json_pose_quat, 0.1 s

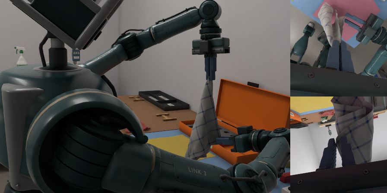R 549 97 177, -26 92 -30, -96 -27 1, 11. L 517 144 384, 1 -14 -99, 47 -88 12, 2. Base. Camera -29 -638 526, 37 90 -23, 93 -37 3
{"right": {"position": [0.549, 0.097, 0.177], "rotation": [0.356, -0.641, 0.490, 0.472], "gripper": 0.011}, "left": {"position": [0.517, 0.144, 0.384], "rotation": [0.067, 0.968, 0.240, -0.011], "gripper": 0.002}, "base": [0.000, 0.000, 0.000]}

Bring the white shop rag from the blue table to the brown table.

{"right": {"position": [0.547, 0.097, 0.177], "rotation": [0.358, -0.639, 0.493, 0.470], "gripper": 0.008}, "left": {"position": [0.517, 0.144, 0.385], "rotation": [0.067, 0.969, 0.239, -0.011], "gripper": 0.000}}
